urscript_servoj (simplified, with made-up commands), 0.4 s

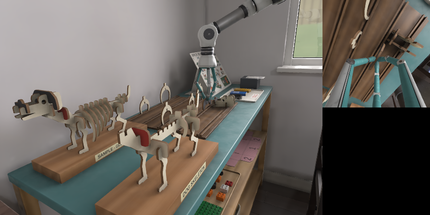R joints 67 99 -95 100 -92 62 30, 308 -554 74, 0 0 -100, -88 48 0, 3, tips 0 -8 201, 6 5 199, -5 5 200. Torso joints 459. Base. Camera 471 460 342, 6 -95 -29, -100 -4 -5
servoj([1.1685, 1.7245, -1.6549, 1.7410, -1.5988, 1.0829, 0.5255])
rq_move(251)
set_thumb([0.000, -0.008, 0.201])
set_index([0.006, 0.005, 0.199])
set_middle([-0.005, 0.005, 0.200])
set_torso([0.459])
set_base([0.000, 0.000, 0.0000])

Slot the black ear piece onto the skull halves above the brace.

servoj([1.1969, 1.9101, -1.6415, 1.7667, -1.4984, 1.2224, 0.3279])
rq_move(248)
set_thumb([0.000, 0.011, 0.193])
set_index([-0.001, -0.008, 0.194])
set_middle([0.002, -0.007, 0.195])
set_torso([0.458])
set_base([0.000, 0.000, -0.0001])
